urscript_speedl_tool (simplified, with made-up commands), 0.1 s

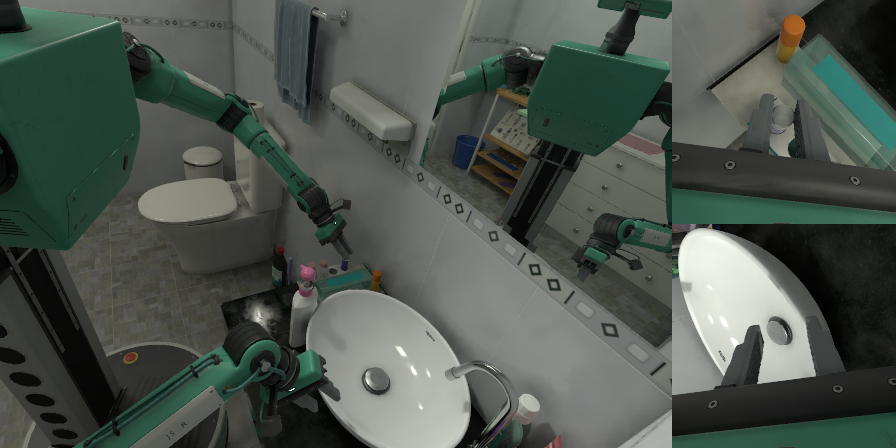R 61 668 342, 62 78 7, -77 62 -14, 40. L 131 747 854, 63 72 -30, -41 -2 -91, 20. Base. Camera 852, 8 60 80, 99 -13 0

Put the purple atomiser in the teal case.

right: speedl(in_tool([0.000, 0.000, 0.000, 0.00, 0.00, 0.00]), a=5)
right: rq_move(163)
left: speedl(in_tool([-0.019, 0.001, 0.020, 0.00, 0.00, 0.00]), a=5)
left: rq_move(218)
set_base([0.000, 0.000, 0.00])
